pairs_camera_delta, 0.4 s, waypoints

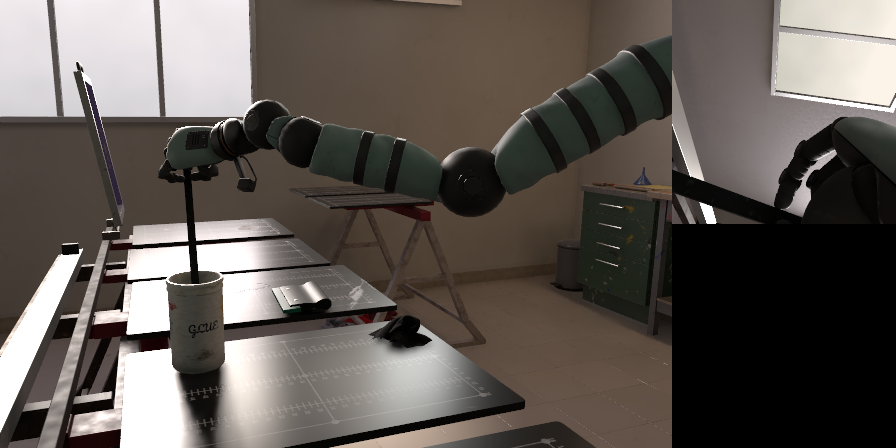R -273 -83 1016, -28 33 90, -96 -11 -26, 2, tips 15 33 109, 22 55 110, 5 45 63, -12 43 56, -28 41 50. Base. Camera 1309, 0 -98 -18

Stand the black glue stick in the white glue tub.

position x=+2 y=+79 z=+6 rotation rx=-2.8 ry=+0.0 rz=-1.0 grip=-2 thumb thumb_x=+4 thumb_y=+17 thumb_z=-9 index index_x=-1 index_y=-14 index_z=-10 middle middle_x=+0 middle_y=+0 middle_z=+0 ring ring_x=+0 ring_y=+0 ring_z=+1 little little_x=+0 little_y=+0 little_z=+0
